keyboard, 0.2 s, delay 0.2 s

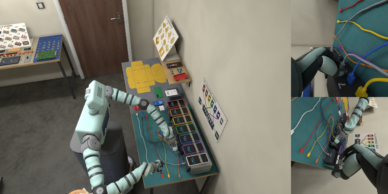R 70 1411 596, 55 82 -17, 30 0 95, 11, tips 15 23 91, 14 56 92, 6 37 63. L 218 1589 826, 52 85 10, -10 -5 99, 11, tips 13 -23 104, 13 -56 105, 5 -38 60. Base. Camera 1635, -3 75 67, 100 3 0

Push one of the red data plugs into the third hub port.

R> x1 L> a5 r10 s2 x1 middle 1 1 1
